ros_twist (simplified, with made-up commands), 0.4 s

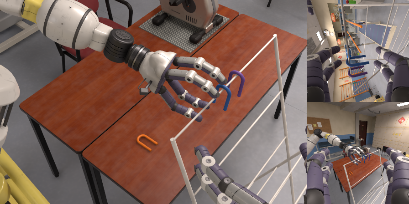R 510 -453 1491, 55 83 -8, 84 -55 2, 202, tips 29 -117 235, 29 116 235, -29 116 235, -29 -116 235. L 732 -159 1259, 29 -91 -29, -1 30 -95, 129, tips 29 77 235, 29 -77 235, -29 -78 234, -29 78 234. Camera 71 -621 2126, 45 49 -74, 72 -70 -3

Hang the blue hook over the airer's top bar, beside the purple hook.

right_twist: {linear: {x: 0.000, y: 0.000, z: 0.000}, angular: {x: 0.00, y: 0.00, z: 0.00}}
right_gripper: {position: 0.202}
right_thumb: {thumb_x: 0.000, thumb_y: 0.000, thumb_z: 0.000}
right_index: {index_x: 0.000, index_y: 0.000, index_z: 0.000}
right_middle: {middle_x: 0.000, middle_y: 0.000, middle_z: 0.000}
right_ring: {ring_x: 0.000, ring_y: 0.000, ring_z: 0.000}
left_twist: {linear: {x: -0.094, y: 0.163, z: 0.054}, angular: {x: 0.00, y: 0.01, z: 0.01}}
left_gripper: {position: 0.130}
left_thumb: {thumb_x: 0.000, thumb_y: 0.000, thumb_z: 0.000}
left_index: {index_x: 0.000, index_y: 0.000, index_z: 0.000}
left_middle: {middle_x: 0.000, middle_y: 0.000, middle_z: 0.000}
left_ring: {ring_x: 0.000, ring_y: 0.000, ring_z: 0.000}
